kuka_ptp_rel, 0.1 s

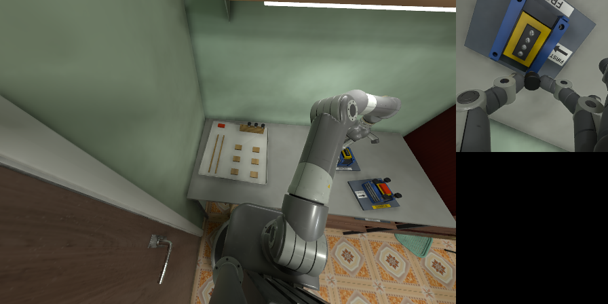R joints 4 66 -53 67 27 83 151, 658 -350 108, 0 1 -100, -63 78 1, 18, tips 0 -22 175, 30 97 175, 0 19 177, -30 97 175. Torso joints 830. Base. Camera 8 172 835, 52 13 -85, 24 -97 0

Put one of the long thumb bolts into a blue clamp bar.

PTP_REL {A1 0.11, A2 0.15, A3 0.03, A4 -0.28, A5 -0.05, A6 0.13, A7 0.06}
GRIP(44.5)
SET_index({index_x 0.0, index_y 2.2, index_z -1.1})
SET_ring({ring_x 0.0, ring_y 2.5, ring_z -1.0})
